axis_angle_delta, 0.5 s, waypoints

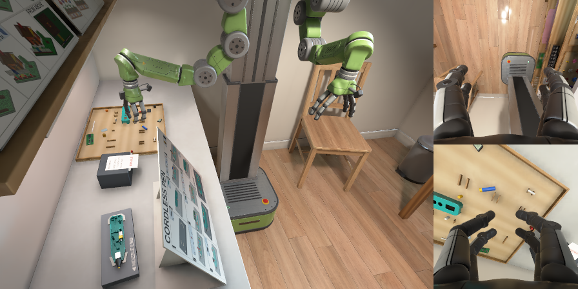R 58 -592 117, 3 -2 -100, 88 48 2, 35, tips 19 -25 147, 18 25 147, -18 26 147, -18 -26 146. L 347 172 252, 0 0 -100, 0 -100 0, 126, tips 18 74 147, 18 -74 147, -18 -74 147, -18 74 147. Base. Camera 1040 -466 734, -75 20 -63, 21 98 5

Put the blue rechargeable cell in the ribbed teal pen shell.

right position: -5.6 0.7 -4.6; rotation: 0.23 0.35 0.91 4.5; gripper: 3.5; thumb: 0.0 0.0 0.0; index: 0.0 0.0 0.0; middle: 0.0 -0.1 0.0; ring: 0.0 0.0 0.0
left position: 0.0 0.0 0.0
base: 0.0 0.0 0.0
